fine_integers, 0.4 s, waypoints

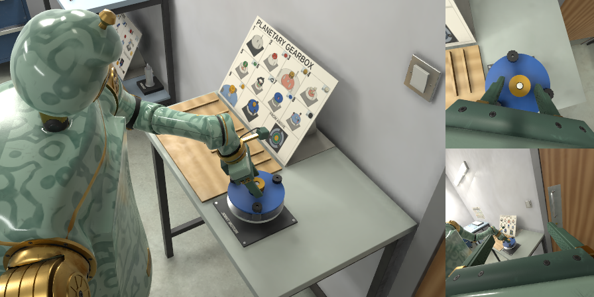R 414 -332 1318, 39 92 -7, 92 -39 -6, 110. L 405 276 923, 46 1 -89, 1 -100 -1, 62. Base. Camera 256 -589 1867, 5 73 -69, 100 -7 0
41409,-33162,131824,-15754,-9803,-14134,11000,40477,27575,92281,-30397,-118,-7418,6197,0,0,0

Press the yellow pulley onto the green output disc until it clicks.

41402,-33175,131816,-15752,-9804,-14137,11000,40522,26101,98007,-30378,-118,-7442,6197,5,5,-1
